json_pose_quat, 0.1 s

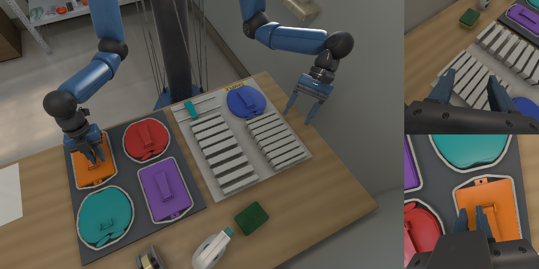R 528 -399 72, 30 2 -95, 10 -99 1, 18. L 615 256 168, 45 -51 -73, -77 -64 -2, 60. Base. Camera 901 -141 741, -47 14 -87, 29 96 0
{"right": {"position": [0.528, -0.399, 0.072], "rotation": [0.001, -0.987, -0.051, -0.152], "gripper": 0.018}, "left": {"position": [0.615, 0.256, 0.168], "rotation": [0.147, 0.840, -0.400, 0.335], "gripper": 0.060}, "base": [0.000, 0.000, 0.000]}

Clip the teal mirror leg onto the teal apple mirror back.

{"right": {"position": [0.511, -0.342, 0.080], "rotation": [-0.015, -0.987, -0.029, -0.156], "gripper": 0.040}, "left": {"position": [0.614, 0.258, 0.168], "rotation": [0.147, 0.840, -0.400, 0.336]}, "base": [0.000, 0.000, 0.001]}
